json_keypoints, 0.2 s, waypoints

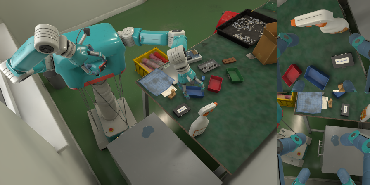R 424 -7 1271, -13 58 -81, 87 -32 -37, 66, tips 0 -40 123, 39 0 123, 0 39 123, -39 0 123. L 589 391 1056, 36 30 -88, 56 -83 -6, 91, tips 0 53 124, 52 0 123, 0 -52 123, -52 0 123. Camera 1002 -49 1756, -58 22 -79, 41 91 -5
{"right": {"points": [440.1, -76.4, 1367.2, 387.0, 6.7, 1286.4, 461.9, -20.6, 1254.7], "thumb": [0.0, -40.4, 122.9], "index": [38.8, 0.0, 122.7], "middle": [0.0, 38.8, 122.7], "ring": [-38.8, 0.0, 122.7]}, "left": {"points": [546.0, 354.2, 1162.3, 620.0, 344.6, 1053.1, 558.0, 436.9, 1059.7], "thumb": [0.0, 52.7, 123.6], "index": [52.1, 0.0, 123.4], "middle": [0.0, -52.1, 123.4], "ring": [-52.1, 0.0, 123.4]}}

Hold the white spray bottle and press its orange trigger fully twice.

{"right": {"points": [440.1, -76.4, 1367.4, 385.7, 7.0, 1287.1, 463.0, -21.1, 1254.4], "thumb": [0.0, -41.4, 123.0], "index": [41.1, 0.0, 122.7], "middle": [0.0, 41.1, 122.7], "ring": [-41.1, 0.0, 122.7]}, "left": {"points": [588.4, 362.2, 1142.5, 661.2, 357.3, 1032.2, 592.2, 444.5, 1039.1], "thumb": [0.0, 52.9, 123.6], "index": [52.3, 0.0, 123.5], "middle": [0.0, -52.3, 123.5], "ring": [-52.3, 0.0, 123.5]}}
